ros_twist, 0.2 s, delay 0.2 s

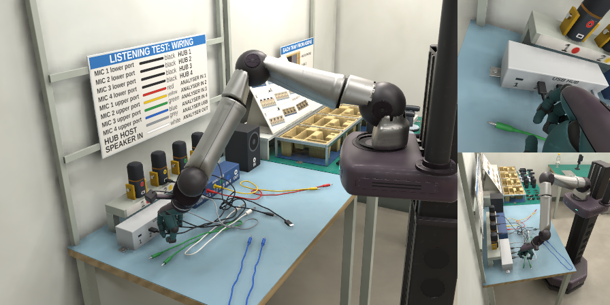R 626 170 40, 7 17 -98, 71 -70 -7, 8, tips 17 30 107, 18 64 108, 6 43 74, -10 40 66, -22 39 59. Base. Camera 123 1210 729, 26 -90 -35, -96 -27 -4

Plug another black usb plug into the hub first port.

twist: {linear: {x: 0.048, y: 0.044, z: -0.080}, angular: {x: 0.00, y: 0.00, z: 0.00}}
gripper: {position: 0.008}
thumb: {thumb_x: 0.000, thumb_y: 0.000, thumb_z: 0.000}
index: {index_x: 0.000, index_y: 0.000, index_z: 0.000}
middle: {middle_x: 0.000, middle_y: 0.000, middle_z: 0.000}
ring: {ring_x: 0.000, ring_y: 0.000, ring_z: 0.000}
little: {little_x: 0.000, little_y: 0.000, little_z: 0.000}
cmd_vel: {linear: {x: 0.000, y: 0.000}, angular: {z: 0.00}}
